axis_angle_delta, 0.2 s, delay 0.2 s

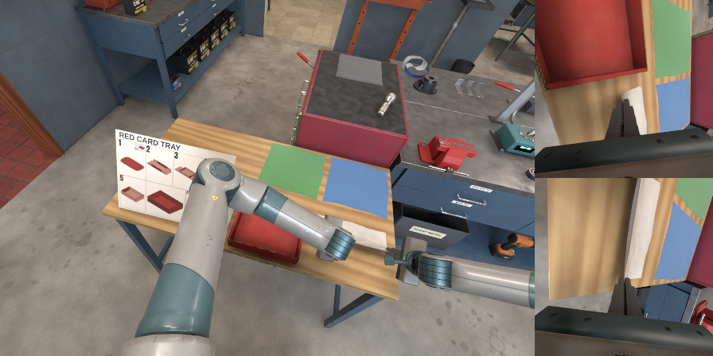R 647 -202 855, 54 2 -84, 84 4 54, 2. L 639 39 856, 54 2 -84, 84 4 54, 2. Base. Camera 181 174 1650, 62 12 -78, 29 -95 8

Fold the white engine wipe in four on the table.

right position: -4.0 0.1 -2.9; rotation: 0.09 -0.99 0.05 10.0; gripper: 0.1
left position: -4.4 -0.3 -3.2; rotation: 0.04 -1.00 0.00 10.5; gripper: 0.1
base: 0.0 0.0 0.0
